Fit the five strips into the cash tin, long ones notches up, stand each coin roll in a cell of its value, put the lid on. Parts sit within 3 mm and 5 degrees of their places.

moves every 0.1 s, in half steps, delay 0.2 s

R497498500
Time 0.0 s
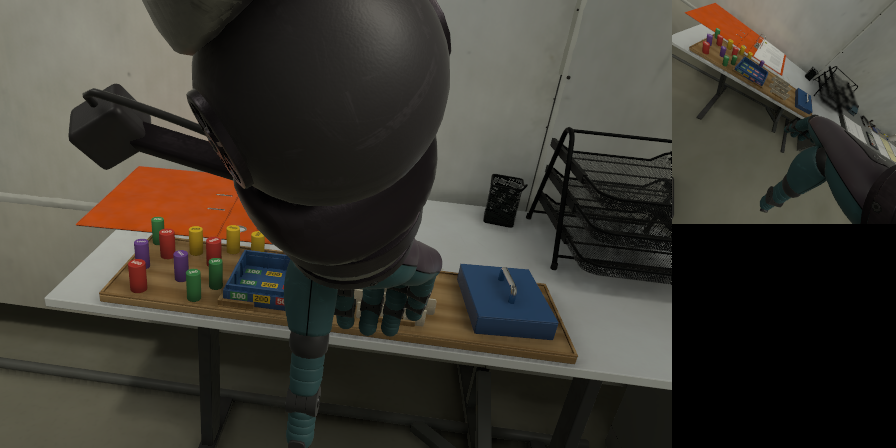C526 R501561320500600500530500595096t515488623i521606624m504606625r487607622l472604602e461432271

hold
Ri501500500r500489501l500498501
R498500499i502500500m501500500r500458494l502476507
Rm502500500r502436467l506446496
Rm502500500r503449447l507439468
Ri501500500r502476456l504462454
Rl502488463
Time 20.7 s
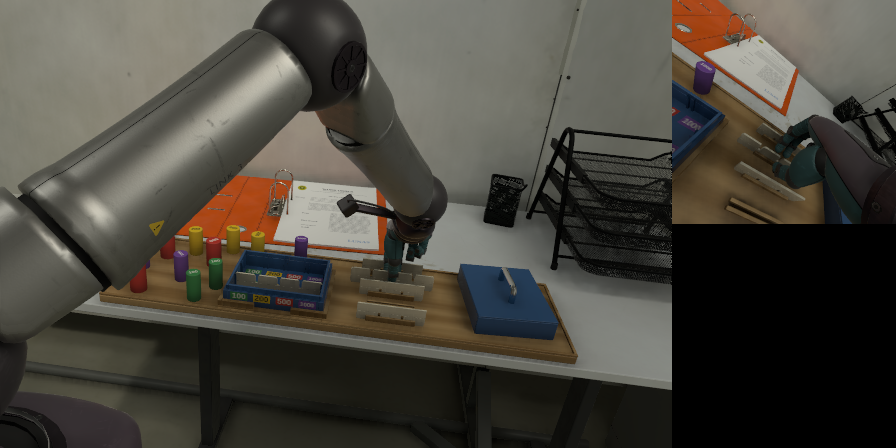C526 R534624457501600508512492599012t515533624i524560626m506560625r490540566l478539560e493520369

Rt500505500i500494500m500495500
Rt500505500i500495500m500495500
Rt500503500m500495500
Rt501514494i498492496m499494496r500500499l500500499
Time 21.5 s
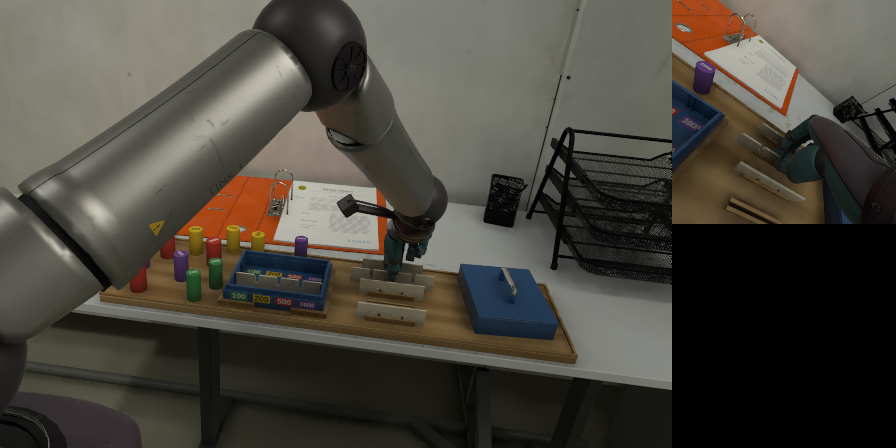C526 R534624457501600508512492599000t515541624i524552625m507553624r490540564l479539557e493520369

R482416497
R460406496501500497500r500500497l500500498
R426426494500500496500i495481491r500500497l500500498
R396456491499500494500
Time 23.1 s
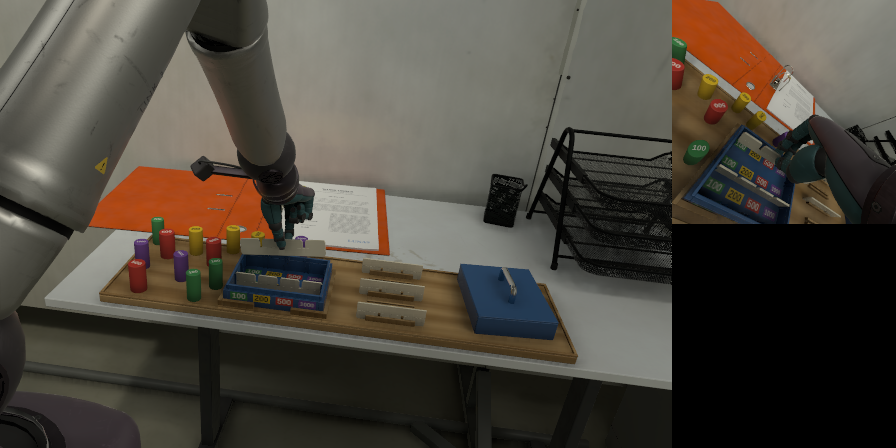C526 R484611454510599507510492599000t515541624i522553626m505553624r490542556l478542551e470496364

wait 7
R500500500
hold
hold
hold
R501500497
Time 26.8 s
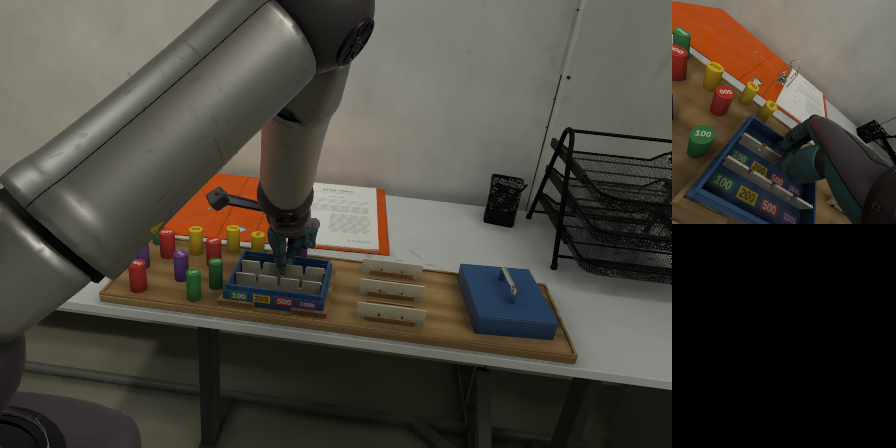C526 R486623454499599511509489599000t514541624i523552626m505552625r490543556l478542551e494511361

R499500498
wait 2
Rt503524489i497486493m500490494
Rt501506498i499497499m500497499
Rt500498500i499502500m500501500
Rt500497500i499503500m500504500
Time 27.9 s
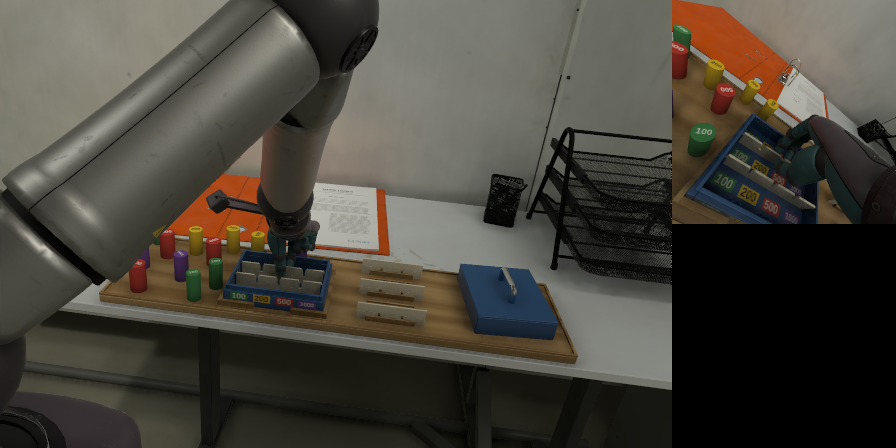C526 R486624454499599511509489599010t515535624i524559626m504559625r490542557l478541552e494511361

R499490498i500499500m501500500l500500503
R499466498r500500504l500500503
R509444495r500500502l500500502
R535436481r500500502
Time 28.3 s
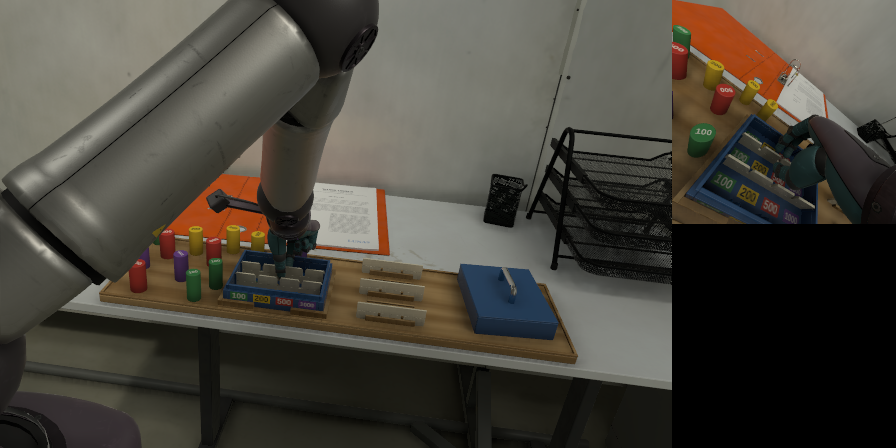C526 R486622454499599511509489599014t515532624i524561626m506561625r490540563l478540557e493510361

R565446465r500500502
R589466450497502499500r500500502l501500501
R601484443e524488455
R605494442497502499500
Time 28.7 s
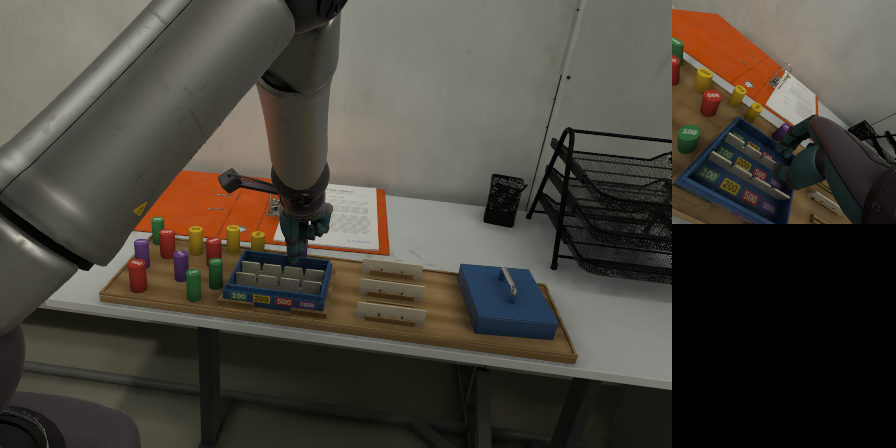C526 R495613450500599511509489599014t515532624i524561626m506561625r490541565l478540558e489502355

R607498441499502498500l500499501
R605500442499504498500
R601500443
R592500448497502499500
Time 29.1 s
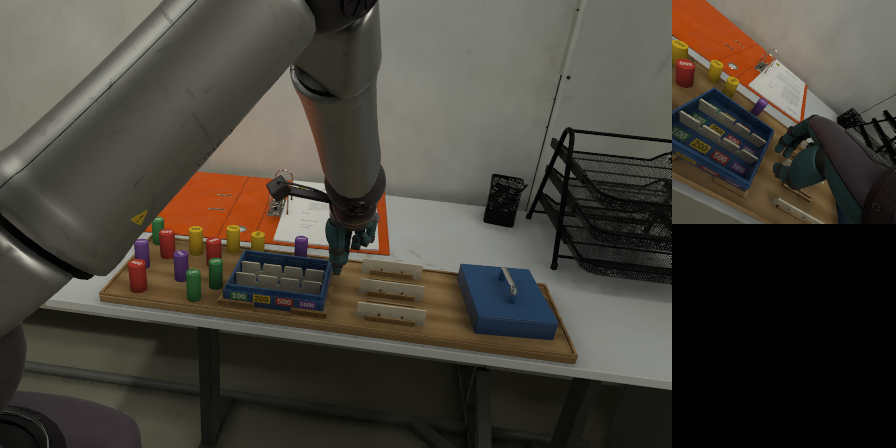C526 R513613440500600510510490599014t515532624i524561626m506561625r490540566l478539560e495502347

R581504455
R563510466
R545514475500502500500
R526512484
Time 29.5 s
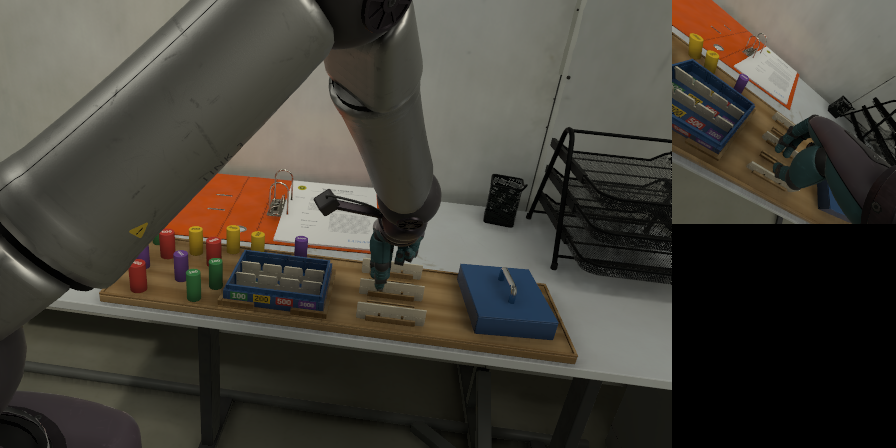C526 R526613433501600509511491599014t515532624i524561626m506561625r490540566l478539560e498503344

hold
hold
hold
hold
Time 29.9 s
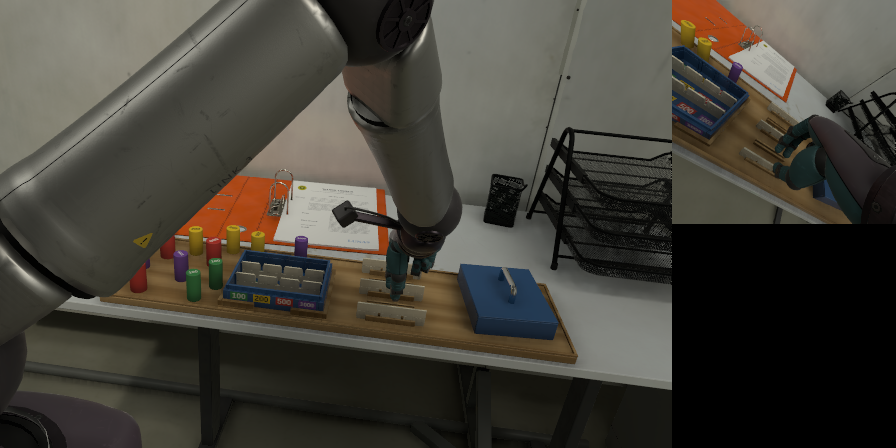C526 R531615430501600509512491599014t515532624i524561626m506561625r490540566l478539560e500505343

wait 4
R496496498
hold
hold
hold
R497520499
R497540499
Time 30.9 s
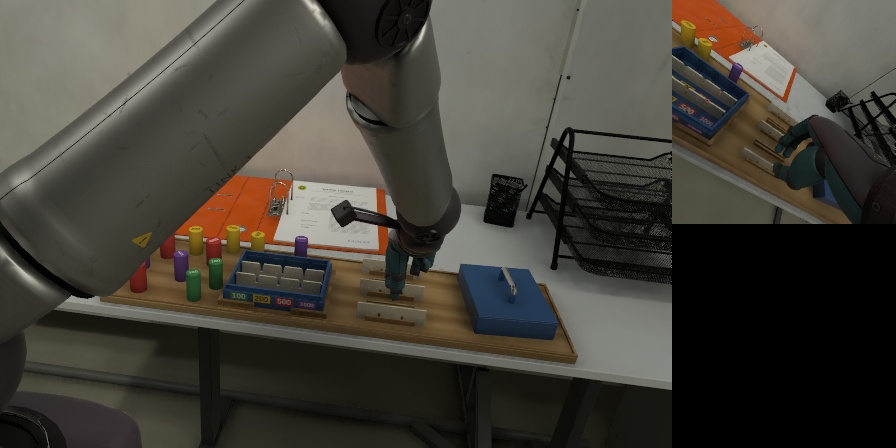C526 R531615430501600509512491599014t515532624i524561626m506561625r490540566l478539560e500505342

R497552499
R499546498
R499530498
hold
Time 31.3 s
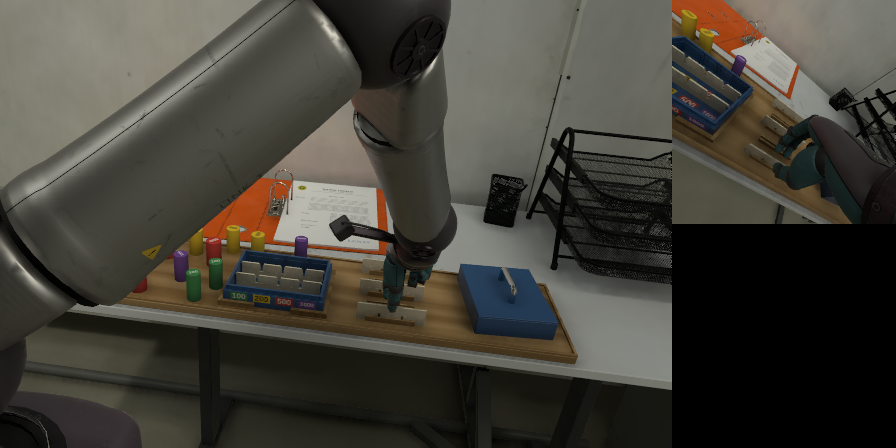C526 R530623431501600509512491599014t515532624i524561626m506561625r490540566l478539560e505510343

hold
hold
Rt500504500i500494500m500496500
hold
Ri500494499m500495500
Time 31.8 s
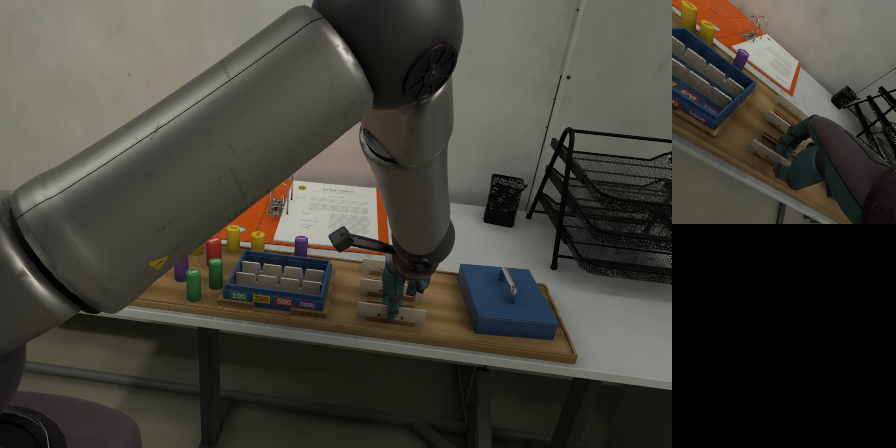C526 R531625431501600509512491599012t515533624i524560626m506560625r490540566l478539560e506512343

Rt500503500i500494499m500495500
Rt500503500i500495500m500495500
Rt500503500m500495500
Rt500501500i499499500m500500499
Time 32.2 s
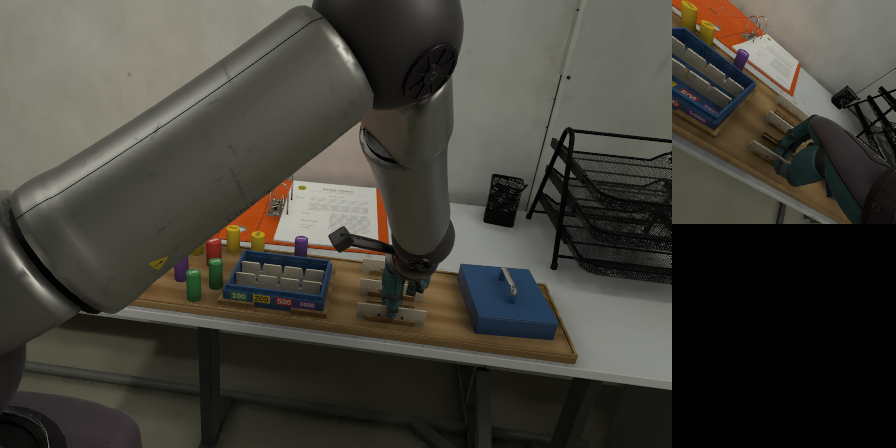C526 R531625431501600509512491599002t515537624i524553626m506554625r490540566l478539560e506512343

Rt501505498i499497498m500499498r500500498l501500499
R498494497t501508497i499496498m500498498r500500497l501500497
R499470498i499496498
R497444499499498498500i499495498m500496499r500500497l501500497
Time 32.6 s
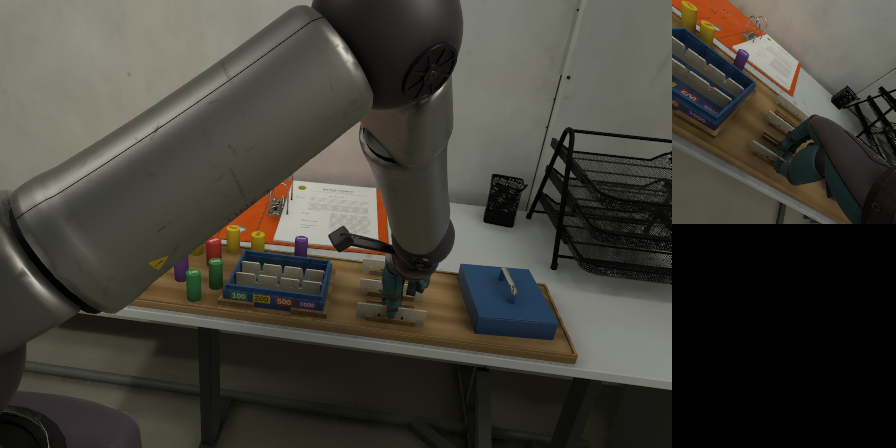C526 R531624431501600509512491599000t515538624i524553626m506553624r490540565l479539559e506511343

R496432500501484497500r500500497l501501497e467460497
R493438500501468497500
R488448500501458497500r500500497l500500498e486484499
R480454505501454497500l500500498e485488509
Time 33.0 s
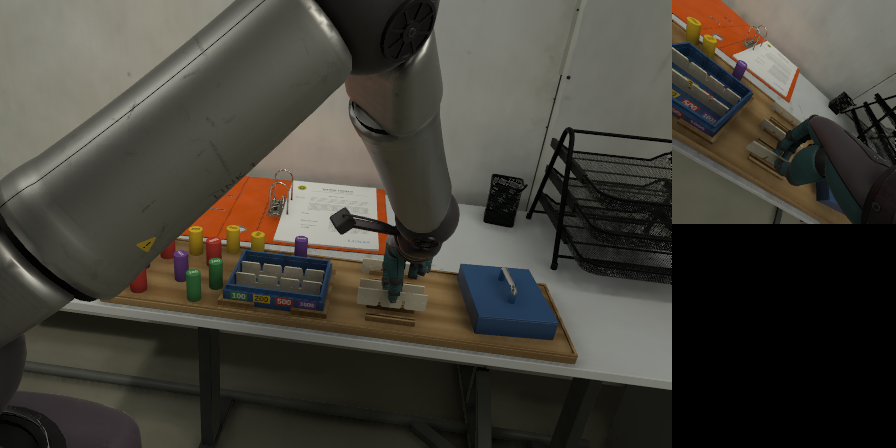C526 R530615431501600509504491600000t515538624i524552625m507553625r490540561l479540555e501506342

R470464512503452498500e491496512
R462474514503452498500r500501497l500501498e491500520
R458484516503452498500e491506527
R453492519501452497500
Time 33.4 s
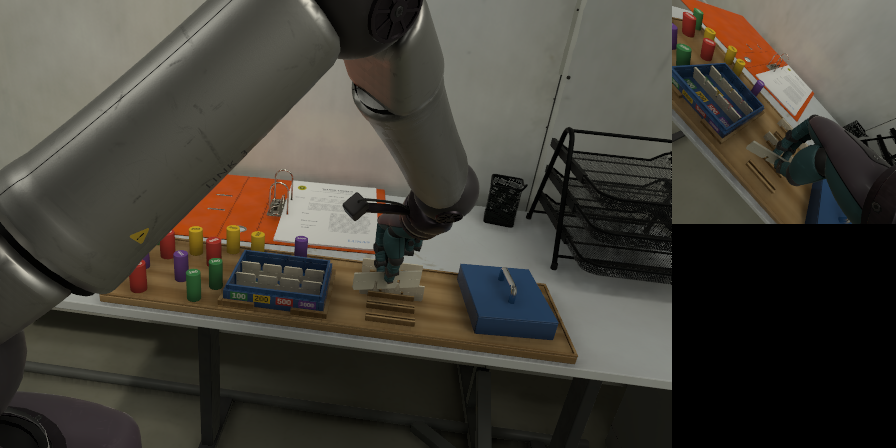C526 R527609432500599510480490597000t515538624i524552625m507553625r490540559l479540553e499504343

R453496519501452497500e490514537
R453498519502452499500r500501499l500501499e492516537
R453498519503452498500e491516539
R452498518503452498500e487516543
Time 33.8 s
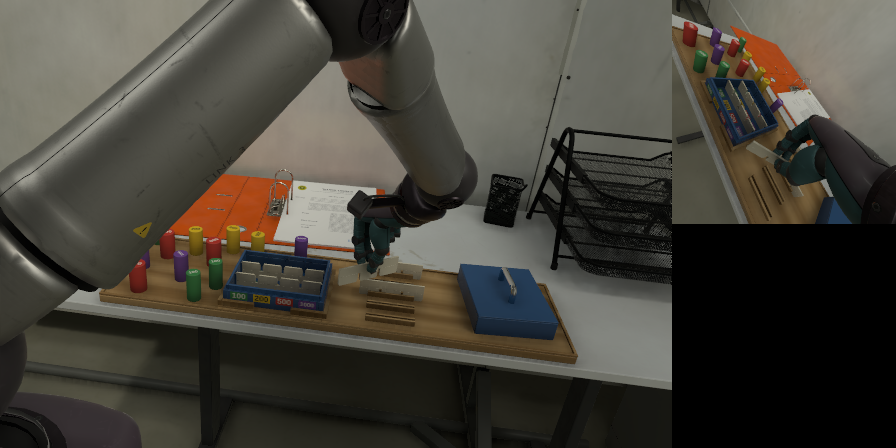C526 R518608436499599511450490586000t515538624i524552625m507553625r490541557l478541552e497506350

R452498518502454496500r499502499
R453498519501454497500e483518545
R453500519501452497500e483522548
R453500519502452499500e481524549
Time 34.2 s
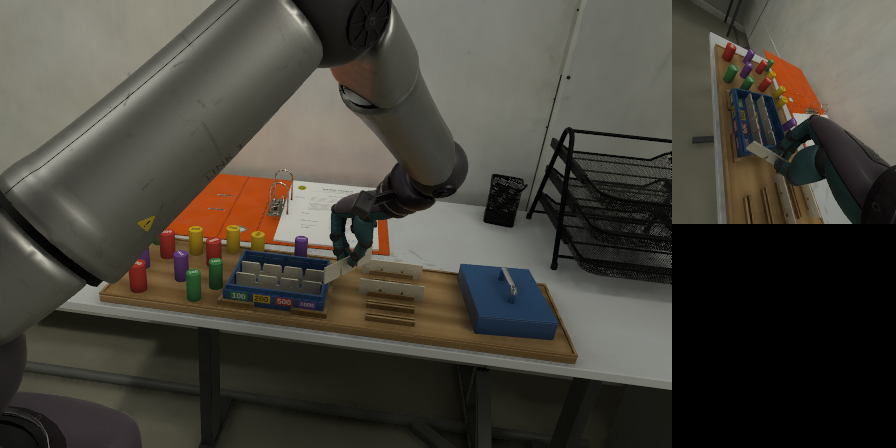C526 R511608439497599512430490570000t515538624i524552625m507553625r490543556l478541551e495508355

R451500520502452499500e475524551
R453500519502452499500e471524548
R453500519502452496500e467526553
R455506518502452496500e469530552
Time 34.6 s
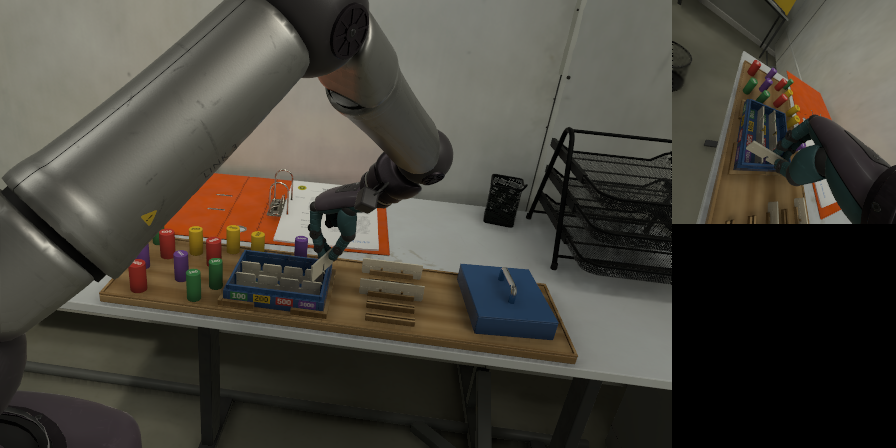C526 R502608443495599512411490545000t515538624i524552625m507553625r490543556l478541551e491513366

R460514515502454496500e469536557
R468522513501456497500e475542551
R481518507502470499500e485534537
R489510502500484500500
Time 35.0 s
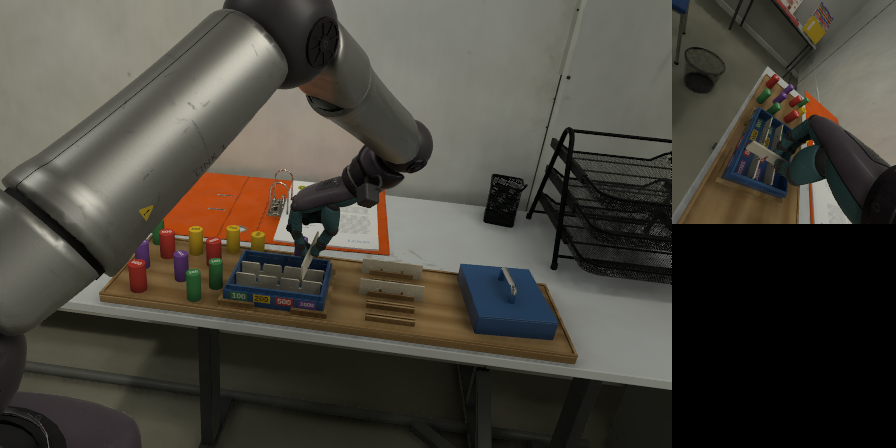C526 R495610447494599511402492518000t515538624i524552625m507553625r490543556l478541551e486518375

hold
hold
hold
hold
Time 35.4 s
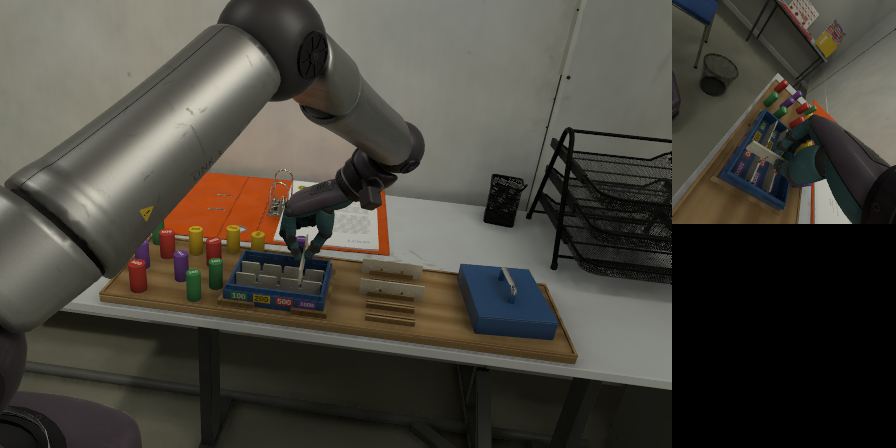C526 R494612447493599511401492511000t515538624i524552625m507553625r490543556l478541551e485520377

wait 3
R500500500502502499500
R499504503506506499500
R499508503509508499500
R498512501t502507498m499497499
R497512499
R497514499
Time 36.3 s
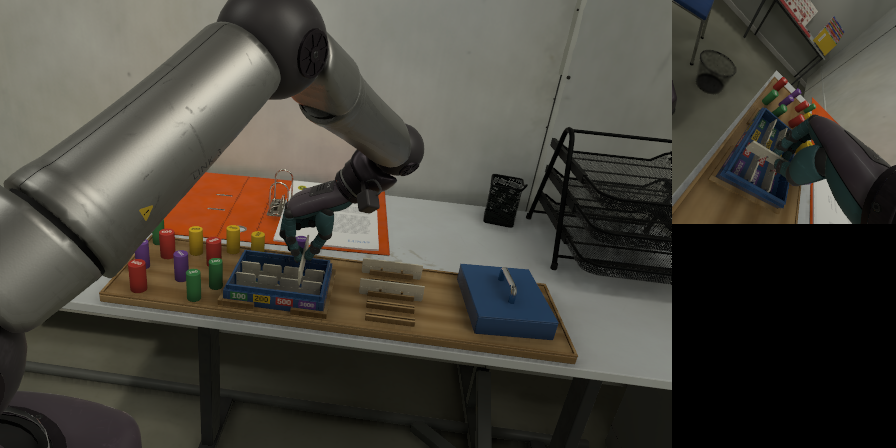C526 R494613448494599514401492514000t515538624i524552625m507553625r490543556l478541551e485519376

R499512498
R499510498
R499508498502500499500
R500508496
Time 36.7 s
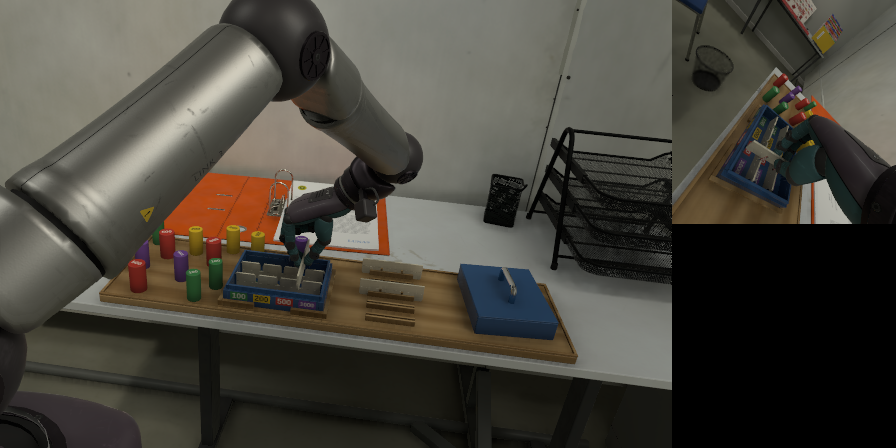C526 R494615448494599515401491514000t515538624i524552625m506553625r490543556l478541551e485521376

R500508496500500500500
R499508498493500500500
R500508500488500500500
R498508501487500501500
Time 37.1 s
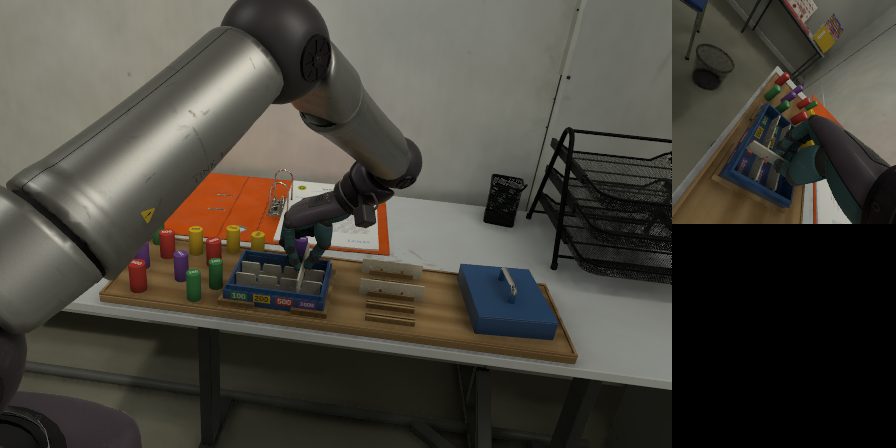C526 R494617448494599515401492514000t515538624i524552625m506553625r490543556l478541551e485521377

R498508501488500503500
R498510501491500501500
R500512500494500501500
R500512500
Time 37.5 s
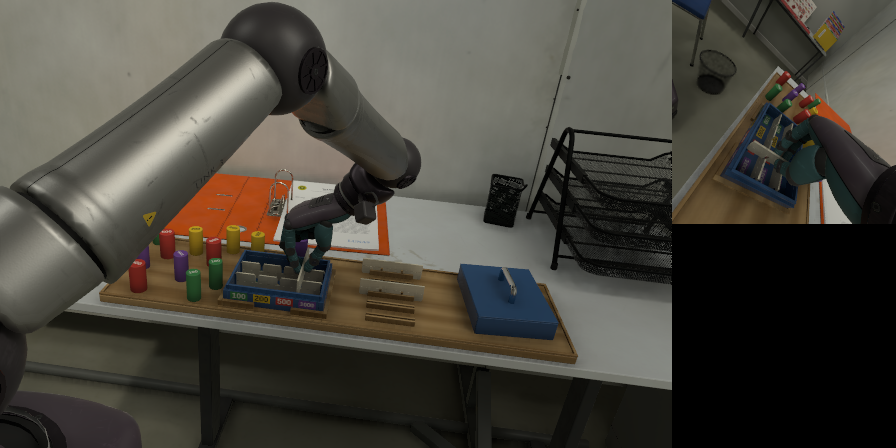C526 R494618448493599508401492515000t515538624i524552625m506553625r490543556l478541551e485526380

R500512500
R499514498
R499514498
R499512498
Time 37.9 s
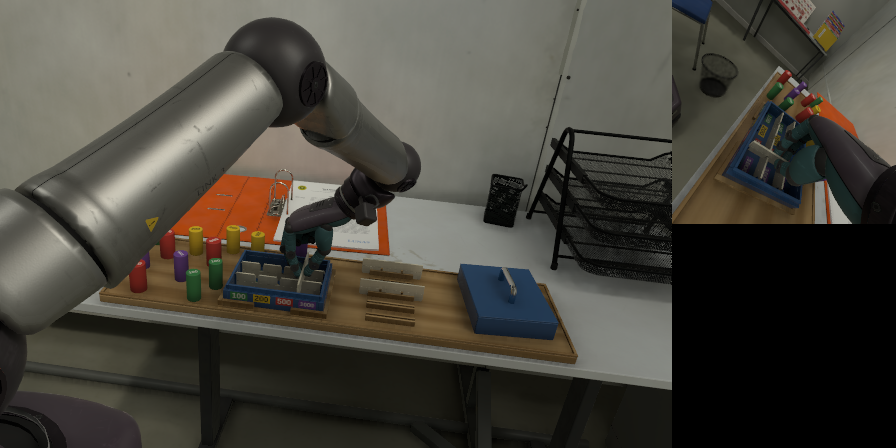C526 R494621448492600506402492515000t515538624i524552625m506553625r490543556l478541551e485528381

R499512498
hold
R499504498
hold
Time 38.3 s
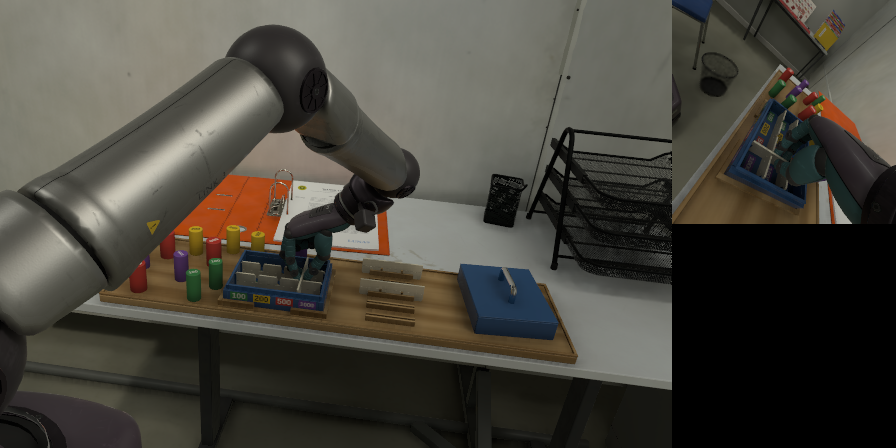C526 R494623448492600506402492515000t515538624i524552625m506553625r490543556l478541551e485529381

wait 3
R499500498
hold
hold
Rt501504499i499498499m500498499
Rt500501500i500499500m500499500
Rt500498500i500502500m500502500
Rt500496500i500504500m500504500
Rt500495500i500505500m500505500
hold
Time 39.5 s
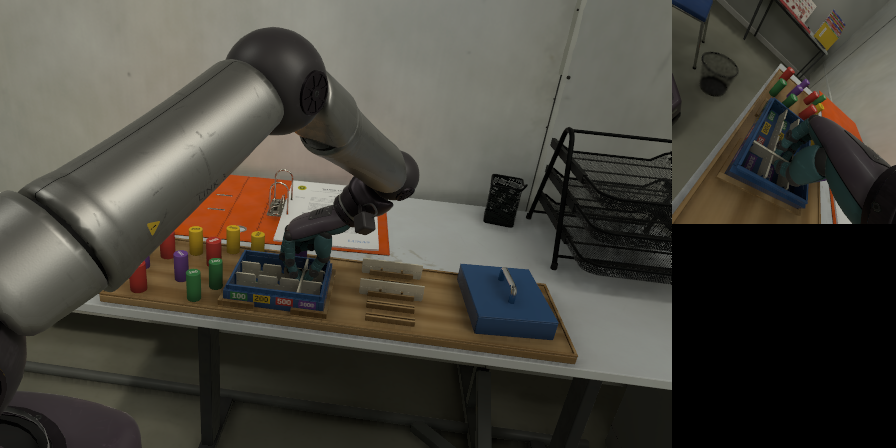C526 R494624448492600506402492515003t515536624i524553625m506555625r490543556l478541551e485530381

Rt501500500
Rt500501500
R499488498500502500500
R499464498500506500500t500501500
R503446498500514500500i500502500m500502500e498462482
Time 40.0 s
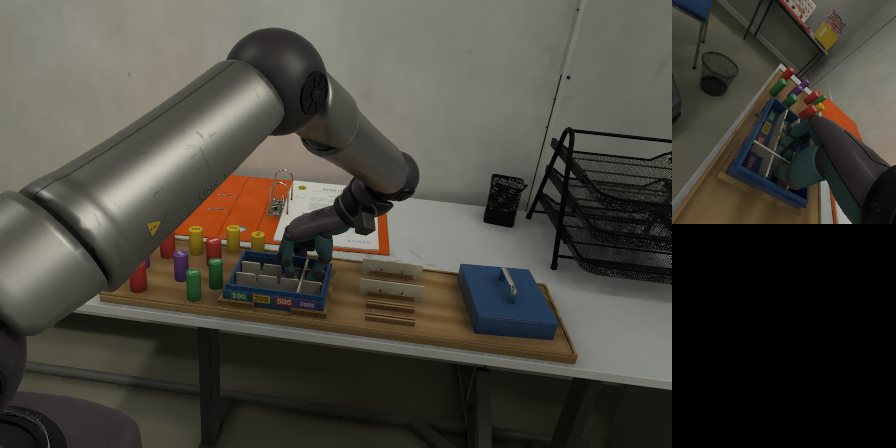C526 R494624448492600506402492515009t515534624i524557625m506558625r490543556l478541551e485529381

R511444498500526500500t500499500i500503500r500499502l501498503e501454476
R520456497498536501500t500499500r500498506l501498505e504456472
R528470497498542501500r500498504l500499504e507462472
R536480497498546501500r500498506l500500502
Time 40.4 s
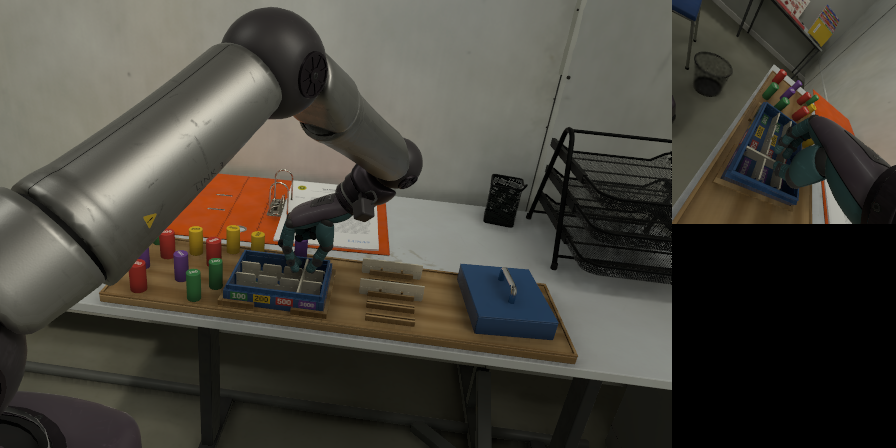C526 R495616448493600506404492525011t515534624i524559625m506560625r490543557l479540552e485522377

R540488497500546500500r500499505l500500502
R543492497500546500500
R543496497501546502500
R543498497501546502500r500500501l501500502
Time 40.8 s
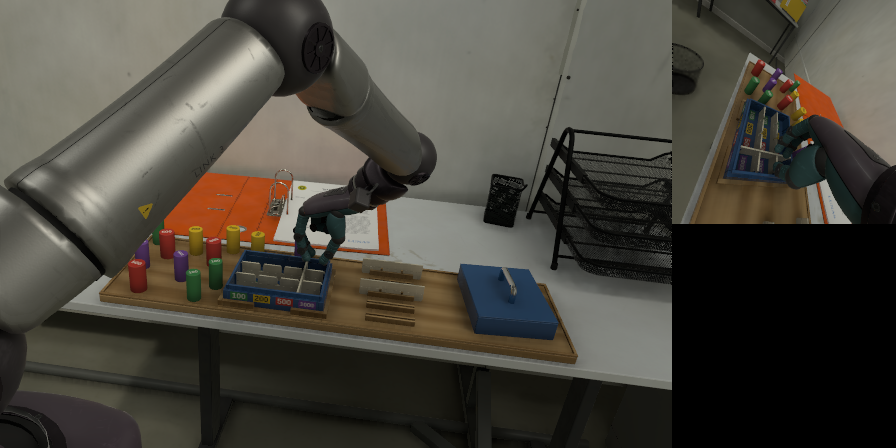C526 R502613448494600507414491550012t515533624i524560625m506560625r490540564l478540556e486517373

R543498497500546500500
R544496499500544500500
R541498498500544500500l500500501
R543498497500544500500e504486483
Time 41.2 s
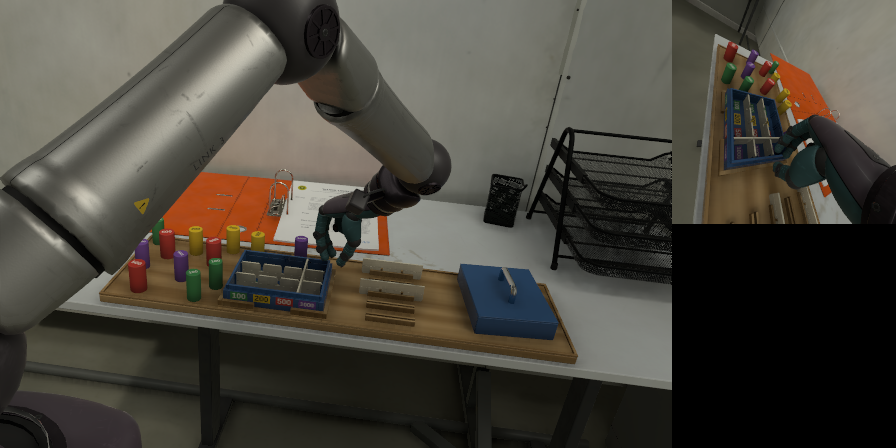C526 R509613448495600508431491571012t515533624i524560625m506560625r490540566l479539558e487514371

R543498497500546500500
R544496499500546500500
R541498498501546502500
R541498498500546500500
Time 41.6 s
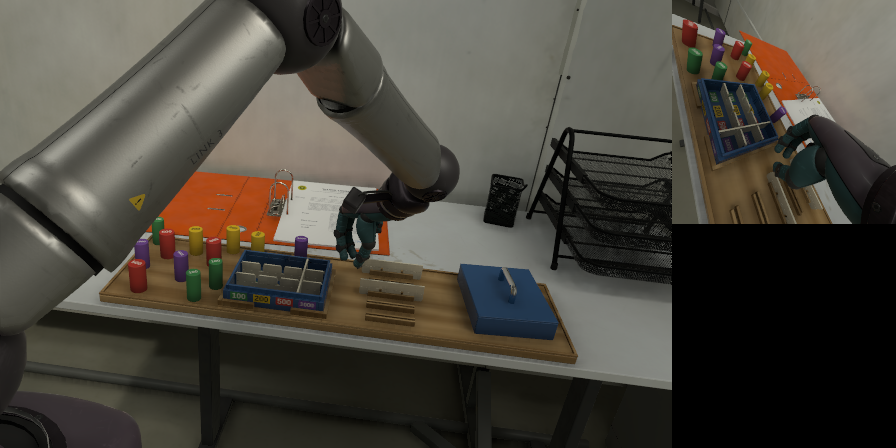C526 R517613448497600509452491587012t515533624i524560625m506560625r490540566l478539559e487512368

R543498497500546500500
R543500497498544501500
R543502497498544501500
R541506498500544500500
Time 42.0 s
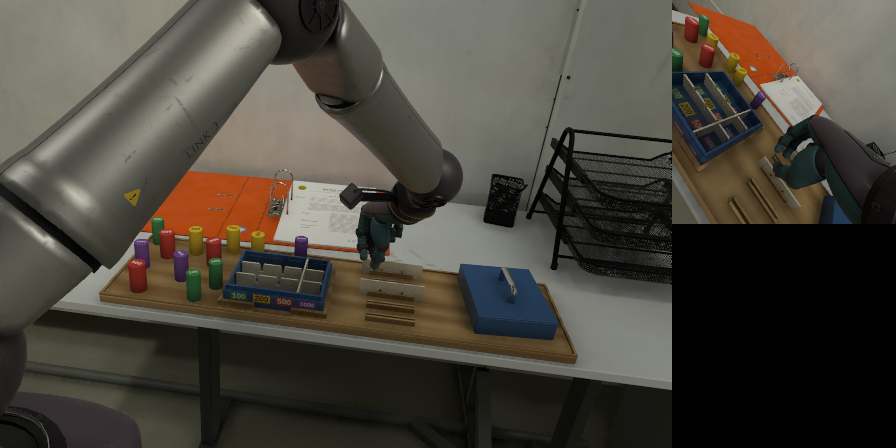C526 R525613448499600509478491597012t515533624i524560625m506560625r490540566l478539559e486510368

R537510499500546500500e497498502
R528512499500538500500
R516508500500524500500
R506504499
